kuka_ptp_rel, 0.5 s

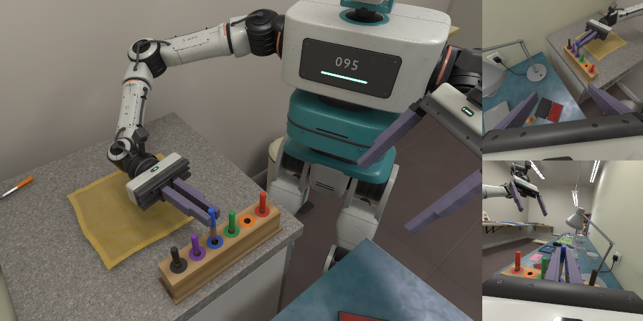R joints 68 61 -88 90 3 50 -112, 515 -121 1016, 20 98 0, 98 -20 0, 12. L joints 136 67 -106 129 -70 64 -164, 409 152 1124, 42 -45 -79, -74 -68 0, 128. Torso joints 347. Base. Camera 834 122 1517, -65 -35 -68, -48 88 0

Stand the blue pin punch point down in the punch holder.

R: PTP_REL {A1 -4.85, A2 -2.48, A3 0.73, A4 -4.05, A5 0.33, A6 1.92, A7 -4.43}
R: GRIP(0.0)
